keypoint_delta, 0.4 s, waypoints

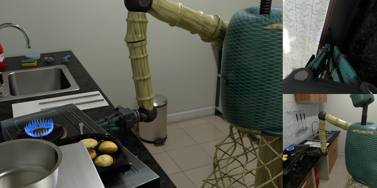R -177 676 1278, -84 0 -54, 0 100 1, 11. Base. Camera 740, -1 39 92, 100 1 0

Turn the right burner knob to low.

R498502500512509483493488511 B500500500
